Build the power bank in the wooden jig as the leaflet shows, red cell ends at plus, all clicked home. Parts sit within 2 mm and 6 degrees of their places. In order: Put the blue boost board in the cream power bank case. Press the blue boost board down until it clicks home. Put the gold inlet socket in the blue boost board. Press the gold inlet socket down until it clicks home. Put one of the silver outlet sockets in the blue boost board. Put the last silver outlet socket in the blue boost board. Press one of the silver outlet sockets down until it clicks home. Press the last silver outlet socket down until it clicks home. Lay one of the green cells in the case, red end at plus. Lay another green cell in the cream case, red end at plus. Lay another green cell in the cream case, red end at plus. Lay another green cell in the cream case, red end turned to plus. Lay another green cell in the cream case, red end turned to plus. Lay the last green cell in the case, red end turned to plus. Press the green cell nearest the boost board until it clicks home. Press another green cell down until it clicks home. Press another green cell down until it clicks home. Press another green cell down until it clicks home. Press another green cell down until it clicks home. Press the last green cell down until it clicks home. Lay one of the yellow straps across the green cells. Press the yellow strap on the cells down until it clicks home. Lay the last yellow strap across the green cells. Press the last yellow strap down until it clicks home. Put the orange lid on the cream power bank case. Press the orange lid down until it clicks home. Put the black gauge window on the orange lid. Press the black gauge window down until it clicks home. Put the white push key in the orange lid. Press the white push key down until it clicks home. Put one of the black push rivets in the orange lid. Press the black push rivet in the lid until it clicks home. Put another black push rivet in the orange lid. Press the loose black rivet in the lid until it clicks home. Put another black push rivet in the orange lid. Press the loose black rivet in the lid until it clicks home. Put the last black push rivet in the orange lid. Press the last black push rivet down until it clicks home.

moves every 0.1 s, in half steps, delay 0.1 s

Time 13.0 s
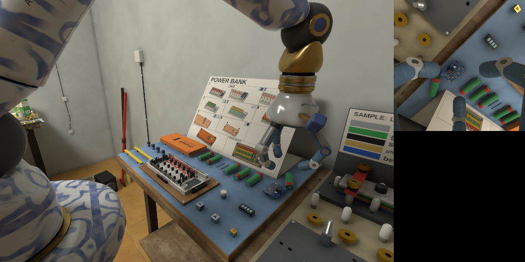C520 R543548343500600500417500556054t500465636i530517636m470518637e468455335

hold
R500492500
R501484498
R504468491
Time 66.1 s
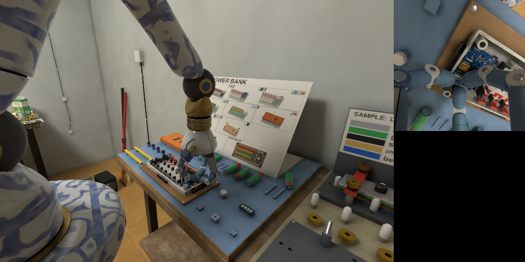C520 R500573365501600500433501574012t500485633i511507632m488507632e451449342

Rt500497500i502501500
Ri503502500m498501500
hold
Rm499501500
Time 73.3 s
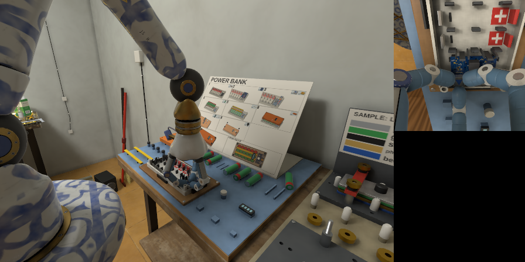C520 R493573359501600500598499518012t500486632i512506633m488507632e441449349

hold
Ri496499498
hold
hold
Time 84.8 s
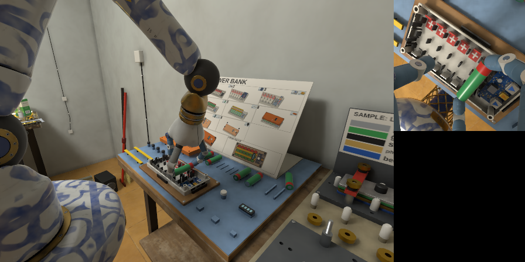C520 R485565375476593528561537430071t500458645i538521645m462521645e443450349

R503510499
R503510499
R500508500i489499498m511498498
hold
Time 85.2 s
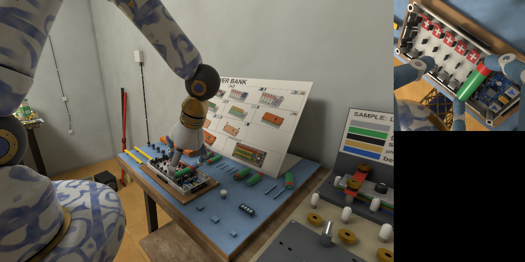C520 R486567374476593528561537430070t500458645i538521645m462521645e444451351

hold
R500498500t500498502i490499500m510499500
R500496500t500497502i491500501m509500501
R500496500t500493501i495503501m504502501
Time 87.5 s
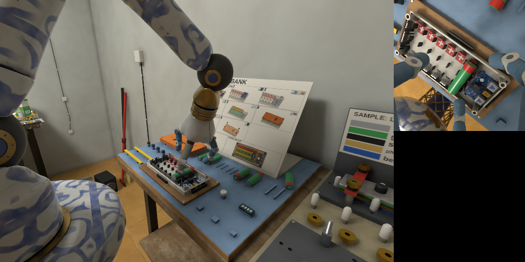C520 R499562374476593528561537430084t500450647i543525647m457525647e452455353

R633500496e588564528
R625500494e584566518
R614504496
R580516498
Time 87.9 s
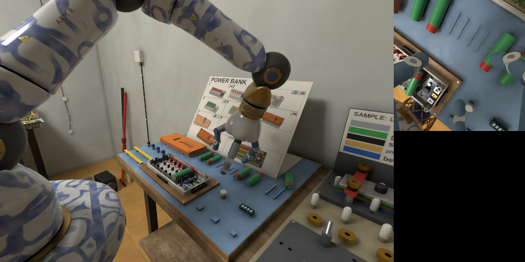C520 R526562373475593527561537430086t500449647i544526647m456526647e471469357

R544524500
R517516501
hold
hold
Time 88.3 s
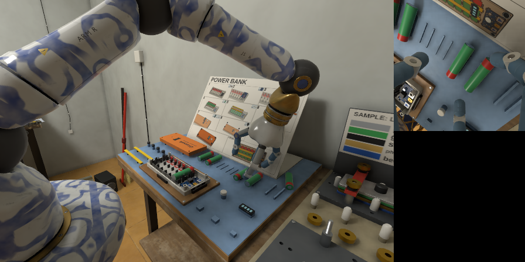C520 R535565373475593527561537430086t500449647i544526647m456526647e476474357

R500500500
R500502500
R501512498
R501522498
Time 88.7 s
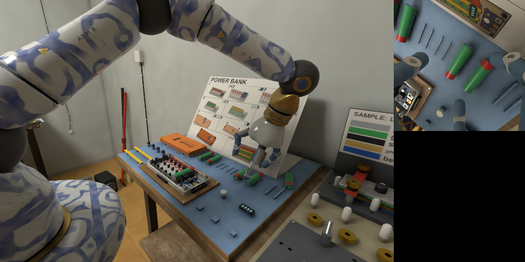C520 R535565373476593528561537430086t500449647i544526647m456526647e476474357

R501528498
R501526498
R500516500
hold
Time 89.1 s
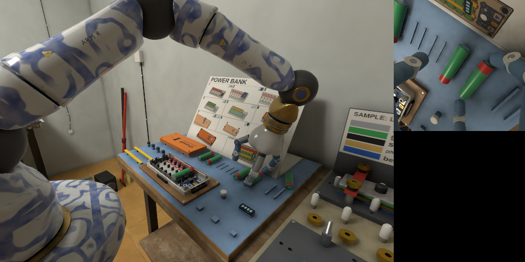C520 R535570373476593528561537430086t500449647i544526647m456526647e477476358

hold
Rt500503500i498499500m502498500
Rt500505500i496498500m504497500
Rt500505500
Rt500505500i496497500m504498500
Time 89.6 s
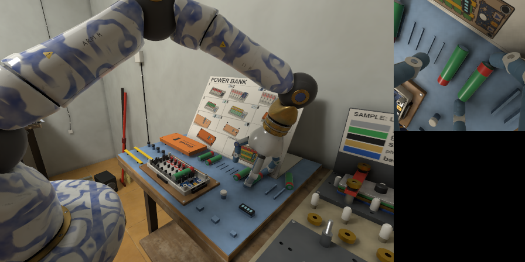C520 R535571373476593528561537430080t500452647i542524647m458524647e477477358

Rt500504499i496497499m504498499
Rt500503500m504498500
Rt500505499i493496499m508496499
Ri493497499
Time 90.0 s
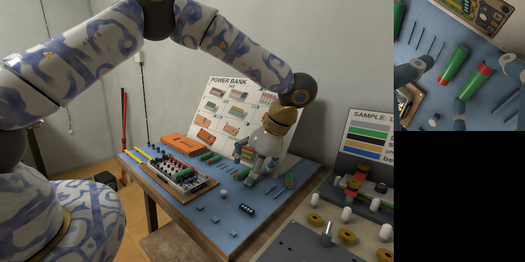C520 R535571373476593528561537430073t500457646i539522646m461522646e477477358

Rt500505499i491496499m509496499
Rt500498500i498501499m501500499
Ri497501498m502501498
Rt500496500
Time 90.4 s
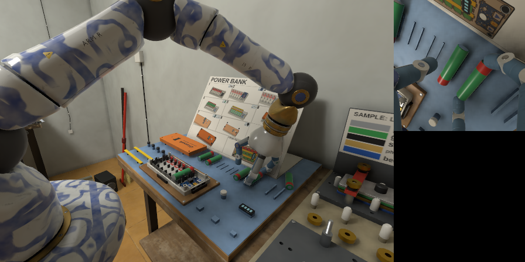C520 R535571373476593528561537430069t500460646i539521646m461521646e477477358

hold
Ri496500500
Ri496500500m504500499
R500494500i495500500
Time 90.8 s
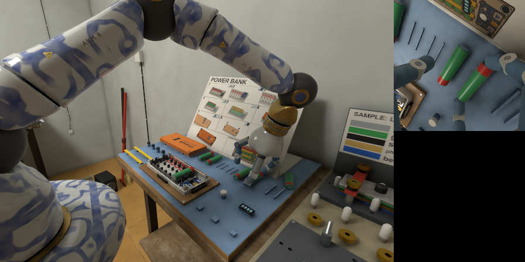C520 R535571373476593528561537430072t500457646i539522645m461522645e477477358

R500486500m505500499
R500470500
R496454500m505499500
R475446502i494499500m505499500
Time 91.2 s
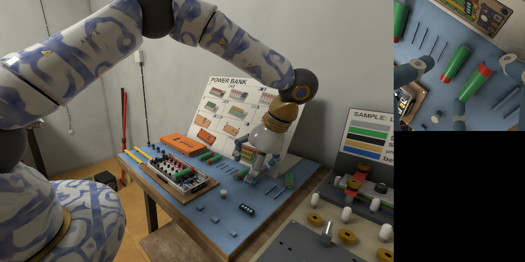C520 R535567373476593528561537430072t500457646i539523645m461522645e476474357

R450448504i494498499m506499500e447452501
R420468508e431446502
R396490513500500500500i493498499m507498500e422442498
R385498512e417442489
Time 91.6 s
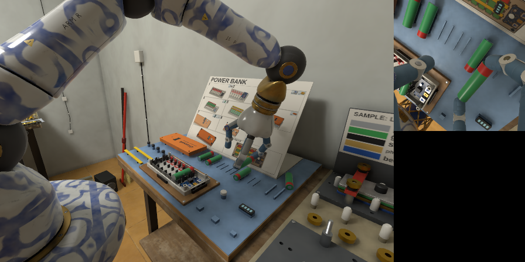C520 R522558374476593528561537430072t500457646i538522645m461522645e462462356

R383498511e420446482
R384500510e422452474
R388502511i493498499m508498499
R398508512i492498499
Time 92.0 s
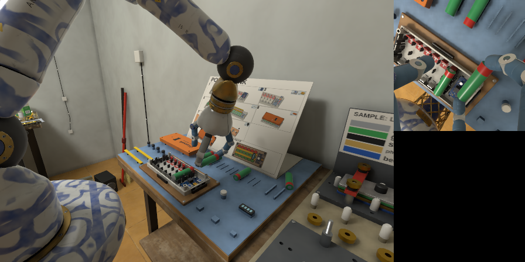C520 R497559377477593528561537430072t500457646i538522645m461522646e445451350

R415514508
R447524505m508498498
R479528502m509498498
R496520500i491499499
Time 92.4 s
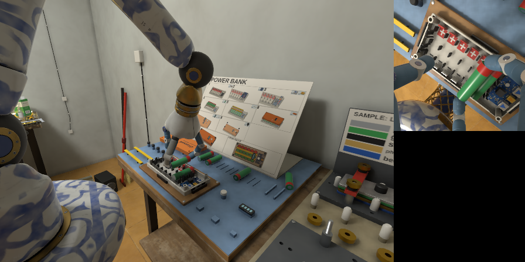C520 R482563378477593528561537430071t500457646i538521645m462521645e440448348

hold
hold
Rm509498499
hold
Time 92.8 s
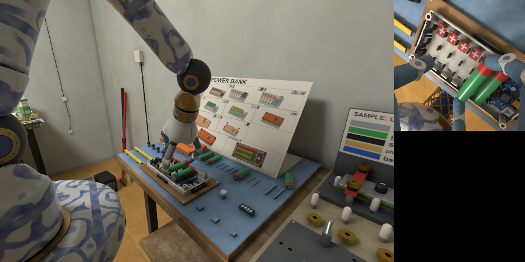C520 R482564378476593528561537430071t500457646i538522645m462521645e440449348

R502504501i490498499
R502508501m510498499
R502510501500498500500i489498499
R500512500m510499498
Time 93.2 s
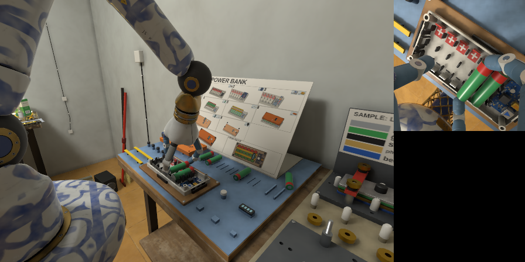C520 R482565379476593528561537430071t500457646i538521645m462521645e441449349

R500512500i489499498m511499498
R500508500
hold
Ri489499498
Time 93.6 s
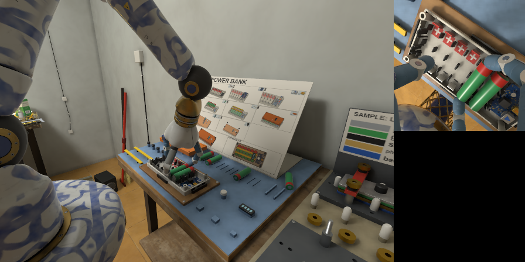C520 R482567379476593528562537431071t500457646i538521645m462521645e442450351

hold
Rm512499498
Rt500497501i491501500m509501500
R500498500i492501500
R500496500t500495501i494503501m506502501
Rt500495500i496503500m504503500
Ri497503500m503503500
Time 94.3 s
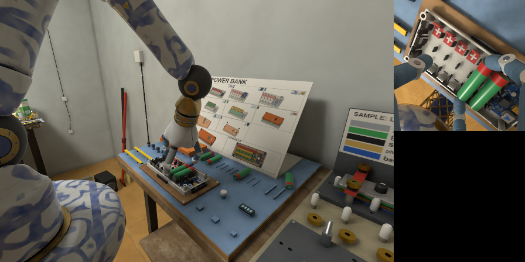C520 R482567379476593528562537431075t500453647i539523647m461523646e442450351

Rt500498500m503503500
Ri498503500m502503500
Ri499502500m501502500
Ri500502500
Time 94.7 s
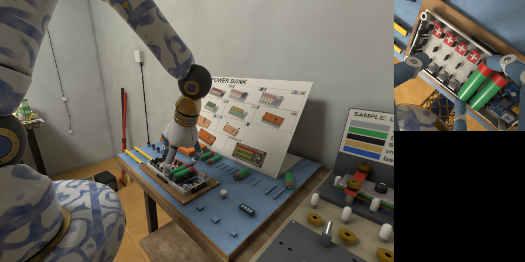C520 R482567379476593528562537431079t500450646i539525647m461525647e442450351

Ri500501500m500501500
Ri501501500m499501500
Ri501501500
Ri502501500m498501500
Ri503499500m498500500
Rm498499500
R500496500m498499500
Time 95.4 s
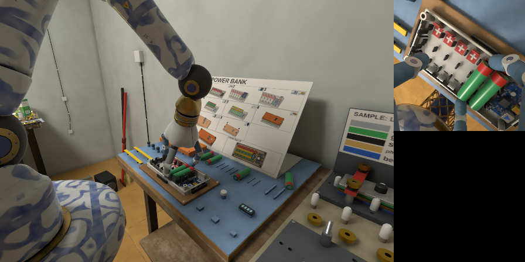C520 R482567379476593528562537431082t500450647i542526647m459526647e442450351

R500492500
R503482503
R508466512
R526464536i501500500m499500500
